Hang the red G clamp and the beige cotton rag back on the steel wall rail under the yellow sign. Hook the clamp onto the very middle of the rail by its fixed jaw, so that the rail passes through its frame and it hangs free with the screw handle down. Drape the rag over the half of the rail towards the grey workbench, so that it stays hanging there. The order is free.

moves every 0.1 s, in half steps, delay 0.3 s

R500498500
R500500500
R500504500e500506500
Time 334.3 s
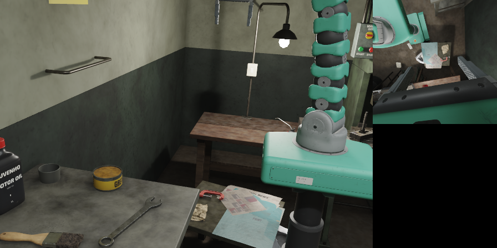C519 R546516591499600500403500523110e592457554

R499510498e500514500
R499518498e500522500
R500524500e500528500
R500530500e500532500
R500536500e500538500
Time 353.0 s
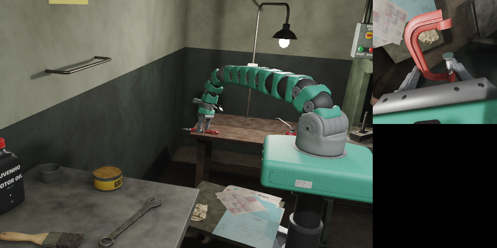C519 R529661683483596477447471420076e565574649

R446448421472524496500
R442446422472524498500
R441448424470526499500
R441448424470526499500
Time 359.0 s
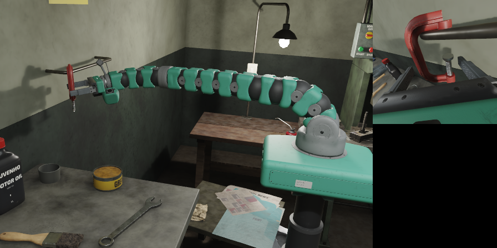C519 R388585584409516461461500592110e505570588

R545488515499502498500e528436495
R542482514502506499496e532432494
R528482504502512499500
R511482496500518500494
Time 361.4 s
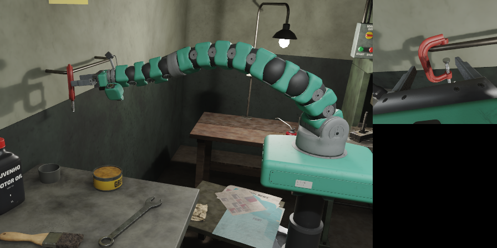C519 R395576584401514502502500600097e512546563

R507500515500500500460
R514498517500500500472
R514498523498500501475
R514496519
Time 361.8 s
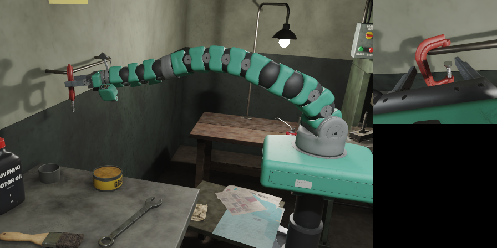C519 R391576584401514503503500600082e509548563

R511498515500500500500
R507498510
hold
hold
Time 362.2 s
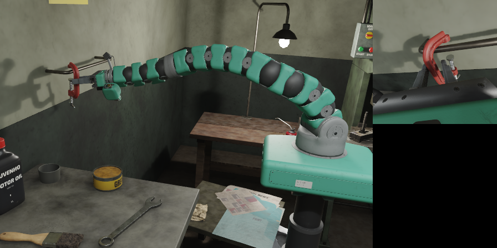C519 R394576588401514503503501600032e512546567

R500498500500500500468
hold
hold
hold
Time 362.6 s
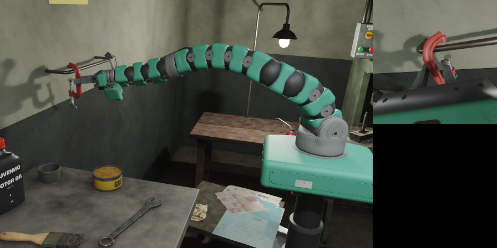C519 R395576589401514503503500600032e512546567

hold
hold
hold
hold
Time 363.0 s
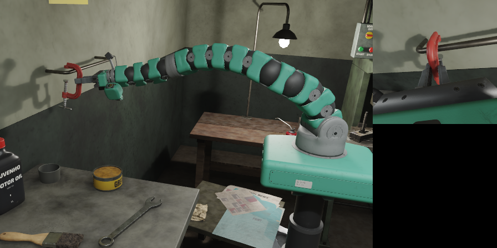C519 R395577589401514503503500600016e512546567

hold
hold
hold
hold
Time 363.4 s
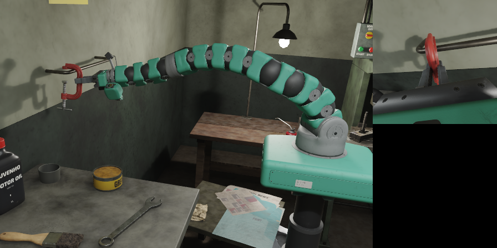C519 R395577589401514503503500600014e512546567

R506496525500506500500
R514494552502514499500
R520494569501518497500
R520492569499518498500
R521492573500518500500
R520492571501516502500
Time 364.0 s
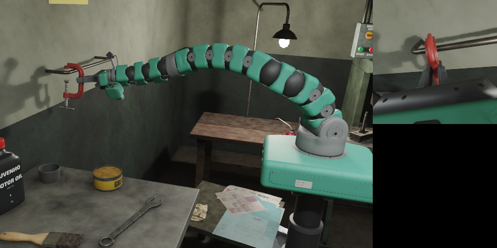C519 R397577596402515509509499600014e514546569

R520492571501516502500
R518494570500516500500
R515496562500514500500
R512498553501508502500
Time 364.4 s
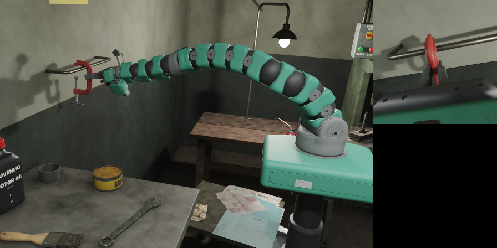C519 R400576610403516520521499598014e515546572

R510498539
R508498527
R504496511
hold
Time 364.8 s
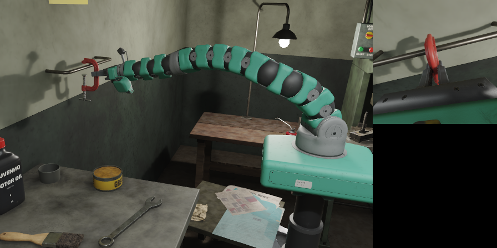C519 R404576625406517530530499595014e516547578

hold
hold
R499496498
R497498499
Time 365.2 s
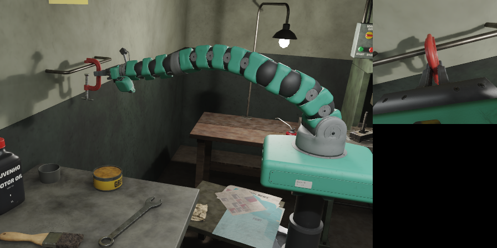C519 R405576628406517530530499595014e516547579

R497498499501500502500
R497500499500500500540
R499500498500500500540
R500498500500500500535
hold
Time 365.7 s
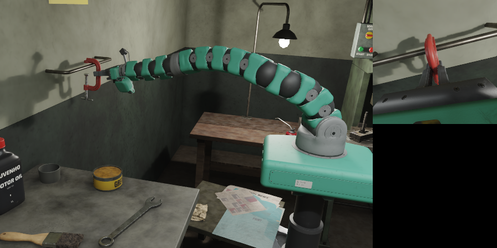C519 R404577628406516530530499595019e516549579

R504496501500500500514
R522494495
R543488489500500500517
R555486483
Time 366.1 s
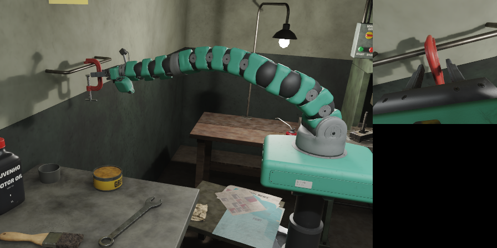C519 R405577628406516530530500595068e516549579

R559490481499502498513
R557490482
R548490485500500500500e555482510
R527496492e533488513
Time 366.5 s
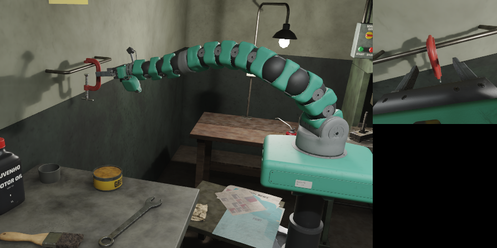C519 R414574625406515530530500595098e523545577

R507498496
hold
hold
hold
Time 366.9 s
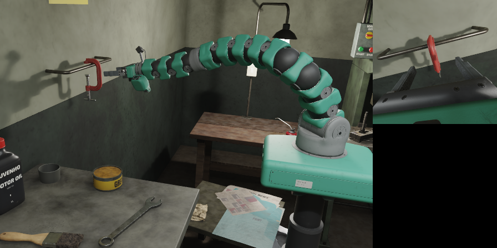C519 R422574622406516530530500595098e534541578

hold
hold
hold
R514512504498498494500
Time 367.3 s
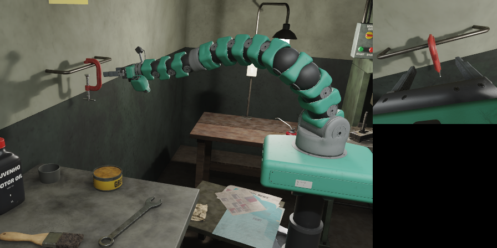C519 R422574622406516530530500595098e534541578

R529532512498498488500
R546550521497498482500e535484550
R556566524497496478500e538478568
R568580529495494472500e539476570
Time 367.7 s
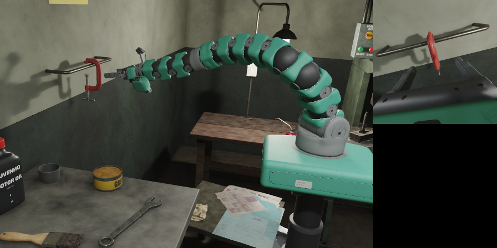C519 R425578623407520529530499595098e537541581

R574588529494494468500e534480563
R577590530492494469500e527484559
R577590530492494469500
R577590530494494468500
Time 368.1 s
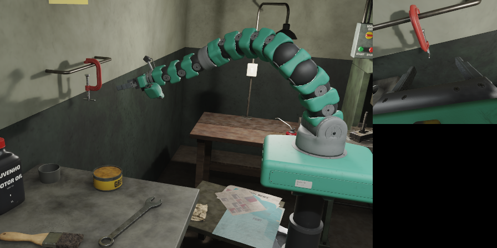C519 R436591628410535527527497596098e543538591

R580590529494494468500
R580590527492494469500
R580590527492494469500
R580590529494494468500e496518528
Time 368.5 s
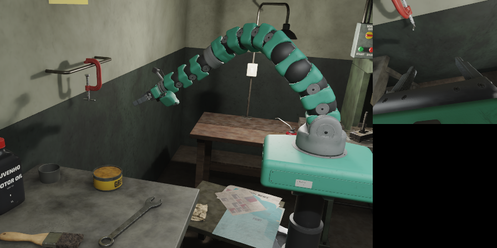C519 R452610635419555522522495597098e547535602

R582590527494494468500e509530537
R578582528495496470500e501530531
R577582530495496470500e491532526
R576584529494496468500
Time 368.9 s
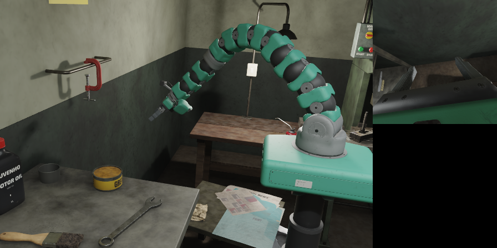C519 R469629642433572516517494598098e545535608

R577584526494496468500
R579582525495496470500
R578578528495496472500
R576580529493496471500
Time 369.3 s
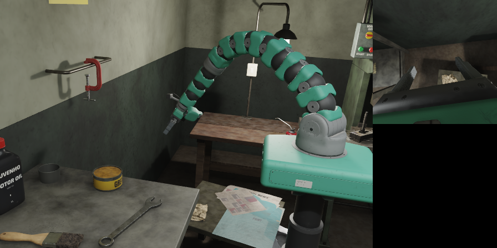C519 R488651649453588510512495599098e545545616

R578578528493496471500
R577578530495496472500
R578578528497494471500
R574572529498494473500
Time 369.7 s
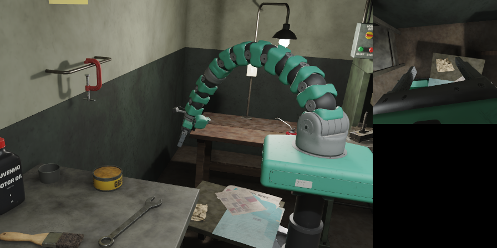C519 R505669655474596504507497600098e548559624

R569566525496496474500
R553552521498498480500
R536534514500498485500
R521516506
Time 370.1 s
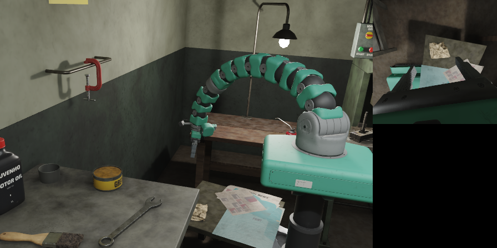C519 R520683661491600501503499600098e551570631

hold
hold
hold
hold
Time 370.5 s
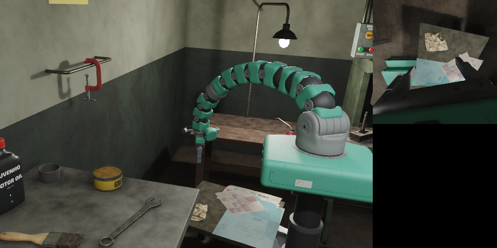C519 R527691664500600500502500600098e553579634

hold
R499500498
R499508498
R500518500e501522502
R500526500e500532500
R500534500e500540500
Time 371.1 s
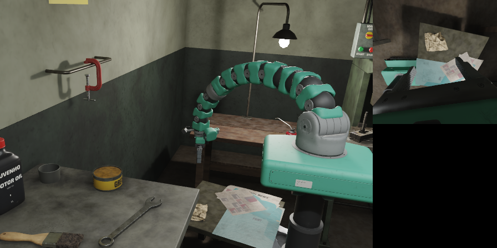C519 R527691664500600500502500600098e553579634

R500542500e498548501
R499552498e499556503
R499552498e499556503
R500548500e501552502
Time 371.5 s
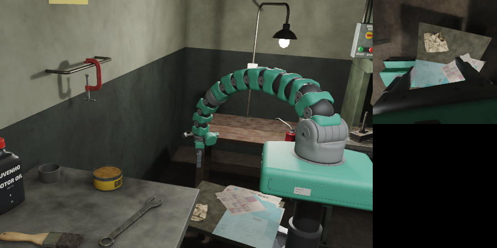C519 R527698664500600500502500600098e553585634

R500542500500500500500e501546502
R500542500e498546501
R500542500e498546501
R499542498e500546500
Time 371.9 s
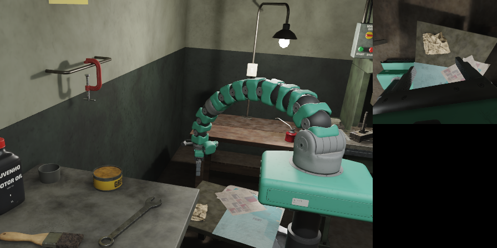C519 R527710664500600500502500600098e553597635

R499540498e500544500
R500540500e500544500
R500544500e501546502
R500542500e501544502
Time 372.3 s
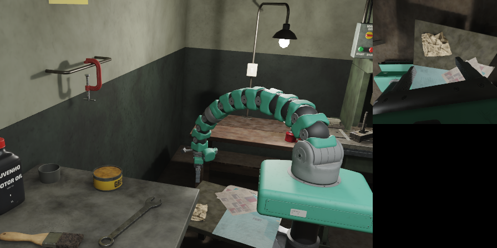C519 R527720664500600500502500600098e553607635

R499542498e500546500
R500542500e500548500
R500544500e501546502
R499542498e500546500
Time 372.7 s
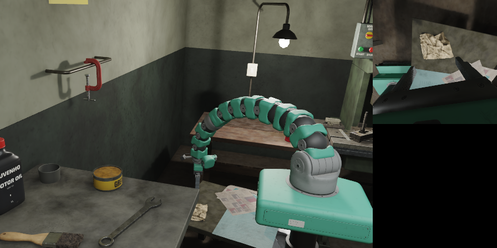C519 R527730664500600500502500600098e553617635

R499540498e500544500
R500534500e500538500
R500526500e500532500
R500516500
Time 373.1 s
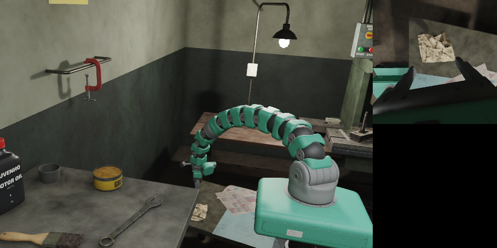C519 R527740663500600500502500600098e553627635

hold
hold
hold
hold
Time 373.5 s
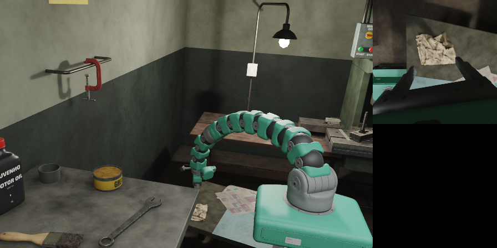C519 R527745664500600500502500600098e553633634

hold
R502524499500506500500
R503550501500512500500
R503570503500516500500
R505576503500518500500
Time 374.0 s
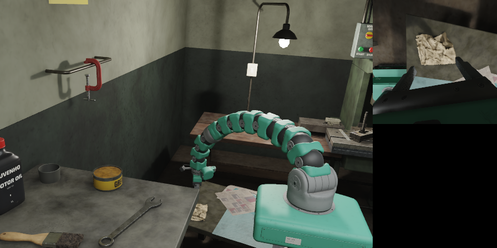C519 R527745664500600500502500600098e553634635

R504574501500516500500
R501556502503510501500
R501544497
R502534499
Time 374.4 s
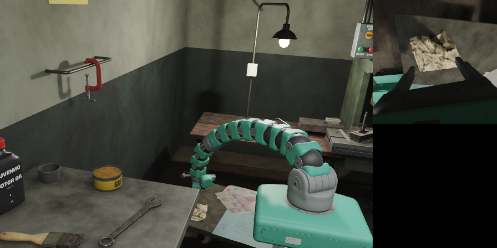C519 R527760664501600499513501599098e553647636

R500530500
R499528498
R499516498
hold
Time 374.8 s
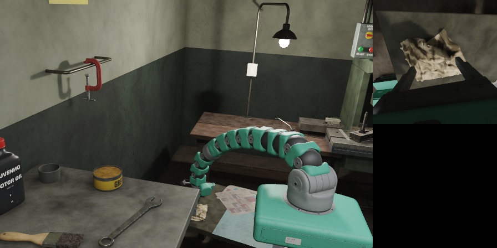C519 R528770665500600500518500598098e554658636

hold
R500498500500500500490
R500498500500500500490
R500498500500500500490
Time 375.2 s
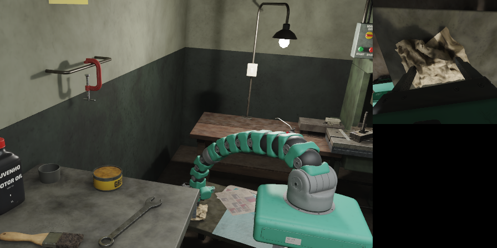C519 R528774665500600500517500598098e554662636

R500498500500500500490
R500498500500500500490
R499498498500500500490
R499498498500500500490
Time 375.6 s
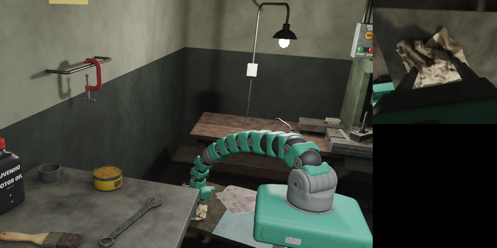C519 R528774665500600500517500598088e554663636

R500498500500500500490
R500498500500500500490
R500498500500500500490
R499498498500500500490
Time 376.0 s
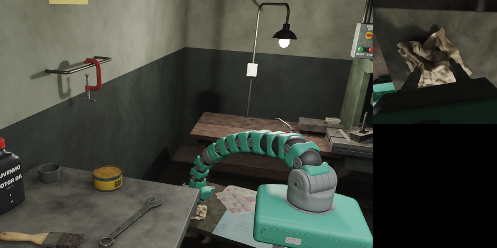C519 R527774665500600500518500598060e554663636

R499498498500500500490
R500498500500500500490
R500498500500500500490
R502498499500500500490
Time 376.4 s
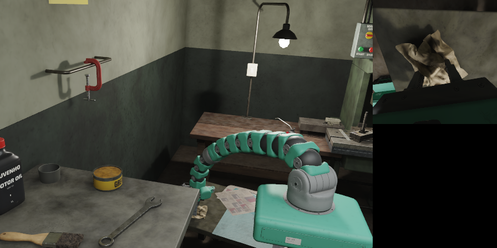C519 R527774665500600500518500598041e554663636

R502498499500500500490
R500498500500500500490
R499498498500500500490
R499498498500500500491
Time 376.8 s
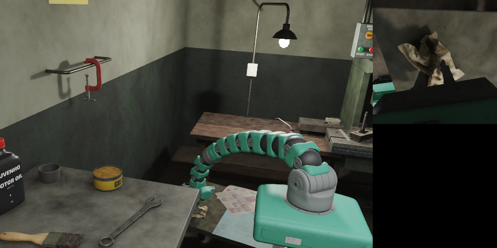C519 R528774665500600500518500598021e554663636

R500496500502500499495
R500498500502500499495
hold
hold
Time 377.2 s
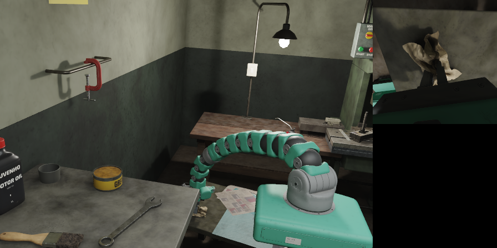C519 R528774665500600500518500598005e554663636

hold
R500498500500500500490
hold
R500490500
R500476500
